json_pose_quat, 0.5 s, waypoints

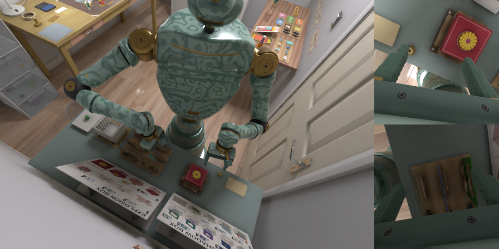R 337 -144 158, 12 31 -94, 93 -38 0, 100. L 393 122 176, 31 -4 -95, -15 -99 -1, 80. Base. Camera 665 -71 963, -51 5 -86, -7 99 10
{"right": {"position": [0.337, -0.144, 0.158], "rotation": [0.096, -0.818, -0.550, -0.138], "gripper": 0.100}, "left": {"position": [0.393, 0.122, 0.176], "rotation": [0.009, 0.984, -0.077, 0.159], "gripper": 0.080}, "base": [0.000, 0.000, 0.000]}

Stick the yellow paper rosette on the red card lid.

{"right": {"position": [0.337, -0.145, 0.158]}, "left": {"position": [0.392, 0.133, 0.181], "rotation": [0.007, 0.985, -0.077, 0.156]}}
